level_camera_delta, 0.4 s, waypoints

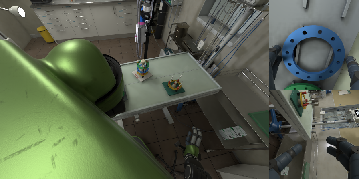R 341 615 104, 46 17 87, 8 -99 15, 49, tips 0 -34 145, 12 33 146, -12 33 146. L -195 782 608, 0 100 0, 92 0 39, 126, tips 0 75 145, 12 -74 146, -12 -74 146. Base. Head 52 57. Camera 812, 0 84 55, 100 0 0

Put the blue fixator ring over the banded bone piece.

R500500500t500500500i500500500m500500500 L500500500500500500478t500488500i500513500m500513500 B500500500
